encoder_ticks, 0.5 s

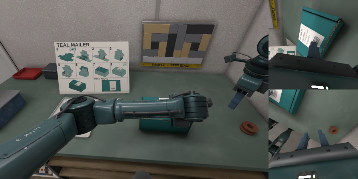R joints 104 64 -99 100 96 -92 -8, 458 -335 1064, 2 0 -100, 70 -72 1, 35. L joints 69 -9 -84 84 29 -98 -1, 480 -127 979, 63 5 -78, -78 -5 -63, 0. Torso joints 447. Base. Camera 115 5 1386, 77 4 -63, 5 -100 0
3227,2771,926,3190,3142,1005,1960,35,2828,1947,1094,3004,2373,931,2036,0,447,0,0,2048

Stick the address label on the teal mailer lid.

3227,2771,927,3189,3143,1005,1960,35,2828,1948,1102,2981,2377,950,2021,0,447,0,0,2048
